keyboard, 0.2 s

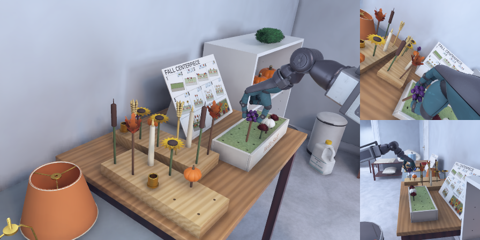R 259 368 854, -1 100 0, -76 -1 65, 31, tips 14 23 122, 24 69 123, 6 70 123, -8 30 73, -18 32 66. Base. Camera 579, 4 42 90, 100 -9 0

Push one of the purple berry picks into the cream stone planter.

> d13 f11 w28 x15
